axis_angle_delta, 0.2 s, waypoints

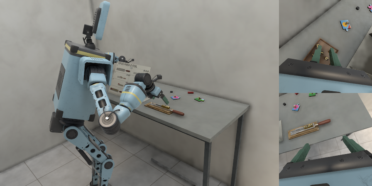R 399 -390 172, 58 16 -79, 27 -96 0, 110. L 583 441 89, 50 -42 -76, -63 -77 1, 27. Base. Camera -184 -1473 701, 36 86 -36, 91 -41 -6

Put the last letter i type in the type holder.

right position: 0.0 0.0 0.0
left position: -0.3 0.7 -2.5; rotation: 0.06 0.25 -0.97 1.5
base: 0.0 0.0 0.0
